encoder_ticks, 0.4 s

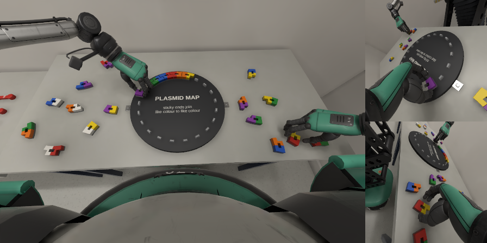R joints 112 132 -119 126 106 -67 -70, 240 -401 28, 1 0 -100, 53 85 1, 42, tips 15 19 125, 23 76 126, 6 77 125, -10 40 66, -22 39 60. L joints 99 50 -109 93 130 -64 -84, 446 143 44, 0 0 -100, 38 93 0, 25, tips 15 -27 124, 24 -67 125, 6 -66 125, -10 -42 56, -22 -42 51. Torso joints 271. Base. Head -2 58. Camera 108 -3 444, 44 -2 -90, -4 -100 0
3328,3555,697,3482,3253,1282,1254,42,15,19,125,23,76,126,6,77,125,-10,40,66,-22,39,60,3173,2615,802,3107,3529,1321,1090,25,15,-27,124,24,-67,125,6,-66,125,-10,-42,56,-22,-42,51,271,0,0,2048,2020,2711

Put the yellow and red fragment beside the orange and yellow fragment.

3326,3550,676,3473,3247,1300,1243,43,15,18,125,23,76,126,6,75,125,-10,41,66,-21,39,60,3162,2607,800,3100,3521,1328,1088,10,17,-48,117,23,-56,122,6,-55,121,-11,-43,56,-21,-41,51,271,0,0,2048,2020,2711
